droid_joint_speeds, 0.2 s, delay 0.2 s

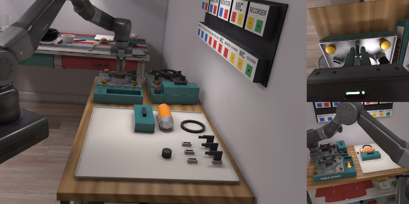R joints 0 63 47 0 70 -30, 745 -62 85, 0 -1 -100, 50 -87 1, 16. Torso joints 439. Base. Camera -517 -817 532, 85 37 -39, 43 -90 10

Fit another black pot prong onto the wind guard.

[0.08, -0.15, 0.08, 0.00, 0.07, 0.05, 0.82, 0.000, 0.000, 0.000, 0.00]
